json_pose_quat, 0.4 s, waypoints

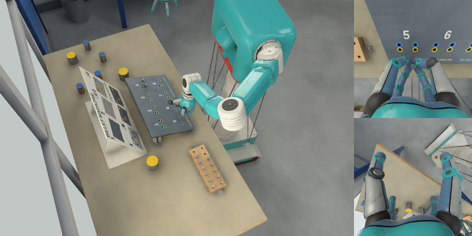R 322 -399 214, 0 0 -100, 0 100 0, 126, tips 0 -73 123, 72 0 123, 0 72 123, -72 0 123. L 381 225 97, 15 3 -99, 81 -58 10, 6, tips 0 10 122, 9 0 122, 0 -10 122, -10 0 123. Base. Camera 625 998 1303, -14 -52 -84, -97 26 0
{"right": {"position": [0.322, -0.399, 0.214], "rotation": [0.001, 0.000, -1.000, 0.000], "gripper": 0.126, "thumb": [0.000, -0.073, 0.123], "index": [0.072, 0.000, 0.123], "middle": [0.000, 0.072, 0.123], "ring": [-0.072, 0.000, 0.123]}, "left": {"position": [0.381, 0.225, 0.097], "rotation": [0.021, 0.886, 0.458, 0.072], "gripper": 0.006, "thumb": [0.000, 0.010, 0.122], "index": [0.009, 0.000, 0.122], "middle": [0.000, -0.010, 0.122], "ring": [-0.010, 0.000, 0.123]}, "base": [0.000, 0.000, 0.000]}

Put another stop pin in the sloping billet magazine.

{"right": {"position": [0.322, -0.399, 0.215], "rotation": [0.000, 0.000, -1.000, 0.000]}, "left": {"position": [0.417, 0.079, 0.105], "rotation": [0.044, 0.878, 0.456, 0.135], "gripper": 0.000, "thumb": [0.000, -0.004, 0.114], "index": [-0.013, 0.000, 0.108], "middle": [0.000, 0.011, 0.108], "ring": [0.013, 0.000, 0.107]}}
